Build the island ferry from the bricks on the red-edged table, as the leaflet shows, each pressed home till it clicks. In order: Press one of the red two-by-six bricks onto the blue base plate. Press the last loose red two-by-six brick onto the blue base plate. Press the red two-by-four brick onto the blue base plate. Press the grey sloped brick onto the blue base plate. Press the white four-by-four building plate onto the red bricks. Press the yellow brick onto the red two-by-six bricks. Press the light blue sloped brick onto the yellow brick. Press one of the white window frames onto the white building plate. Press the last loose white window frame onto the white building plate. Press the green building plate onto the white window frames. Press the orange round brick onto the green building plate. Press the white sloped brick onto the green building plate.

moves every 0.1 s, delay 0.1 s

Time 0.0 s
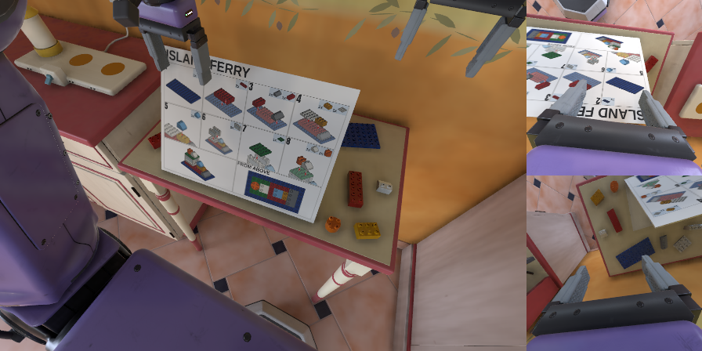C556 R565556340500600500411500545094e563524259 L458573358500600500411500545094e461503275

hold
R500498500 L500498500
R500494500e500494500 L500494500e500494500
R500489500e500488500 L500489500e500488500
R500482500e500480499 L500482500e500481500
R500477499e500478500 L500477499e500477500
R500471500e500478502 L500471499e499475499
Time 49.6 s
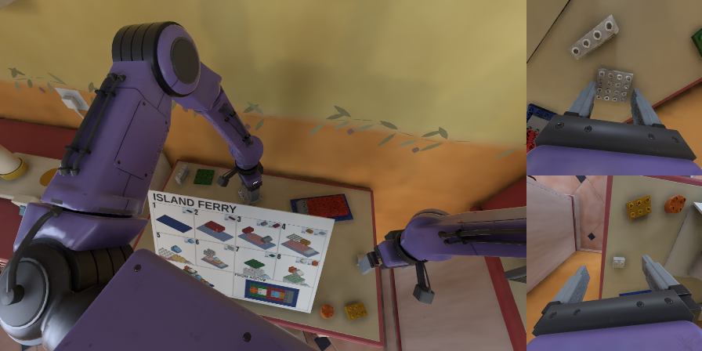C556 R573660288500600500401500487094e589530254 L486679354500600500451500587061e461548328

L502510499
L501510500
L500507500
L500505500
hold
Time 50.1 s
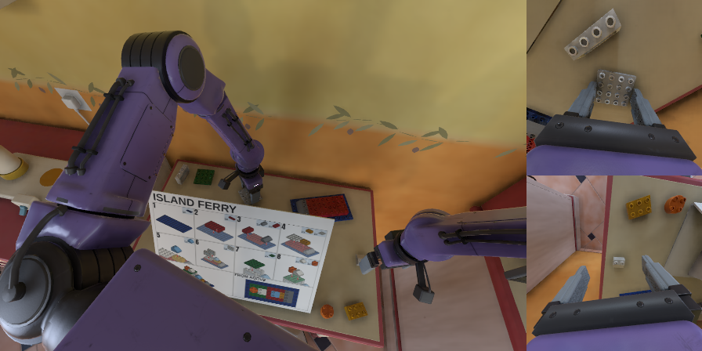C556 R573660288500600500401500487094e589530254 L486683354500600500452500587061e463551329

L500501500
hold
L500500500500500500484
hold
hold
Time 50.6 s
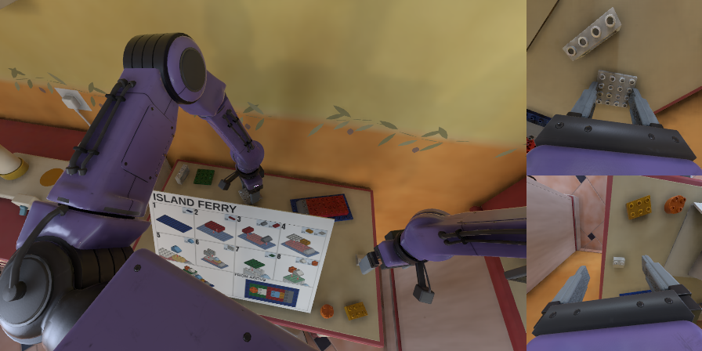C556 R573660288500600500401500487094e589530254 L487683354500600500451500587056e463552329

hold
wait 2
L504491499
L511481498500498500500
L526475496500490500500
L541476492500481500500
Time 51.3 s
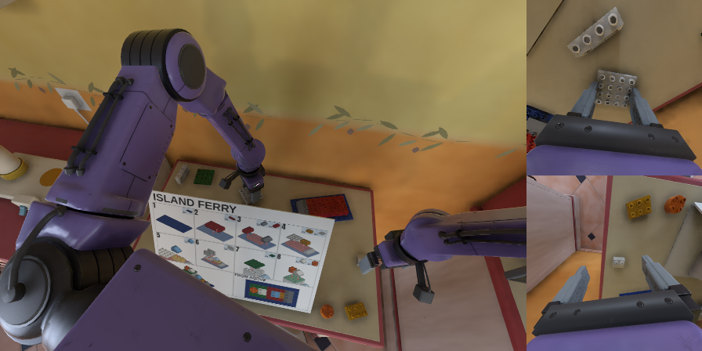C556 R573660288500600500401500487094e589530254 L488680354500600500451500587057e463549327

L551480490500474500500
L555485490500470500500
L555490491500469500500
L555493491500469500500
L555495490500469500500
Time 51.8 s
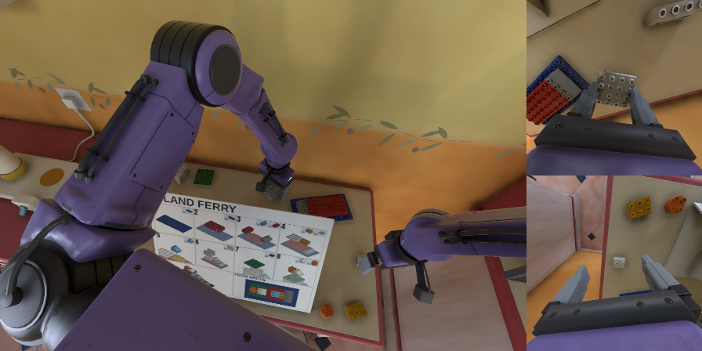C556 R573660288500600500401500487094e589530254 L510672350500600500421499561057e479545320

L556495490500469499500
L556497489500469499500e527515484
L557498490500470499500e521520490
L556500490500472499500e517525494
L556501491500474499500e515529495
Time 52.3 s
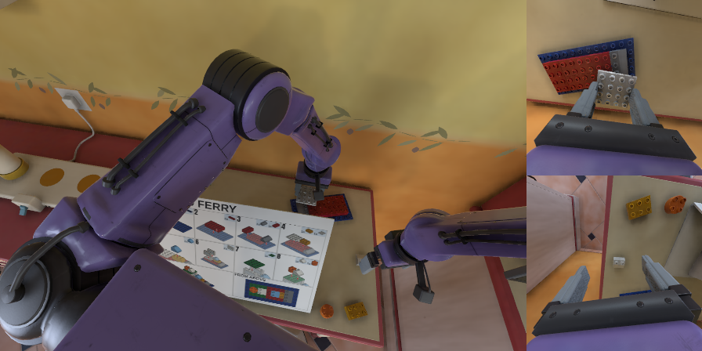C556 R573660289500600500401500487094e589530254 L535670346500600500401500516057e493551312

L551504491500480499500e513533497
L543506493500486500500e510535498
L528510495e506530499
L513512498501497499500e502521502
L503510500
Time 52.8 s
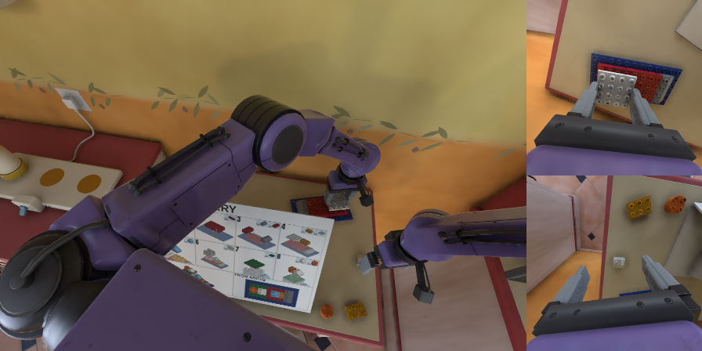C556 R573660288500600500401500487094e589530254 L557672342499600499401499487057e499566310

hold
L499501500500500500500
hold
L500500500
hold
